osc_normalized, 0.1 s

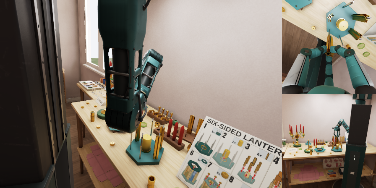R 180 268 258, -6 -4 -100, 44 -90 1, 8, tips 0 -13 152, 8 5 151, -13 7 151. Base. Camera 41 -346 544, 24 91 -33, 97 -23 9

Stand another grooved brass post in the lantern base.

[0.000, 0.001, -0.088, 0.000, 0.000, 0.000, 0.93, 0.000, 0.000, 0.000, 0.000, 0.000, 0.000, -0.006, 0.000, 0.000, 0.000, 0.000, 0.000]
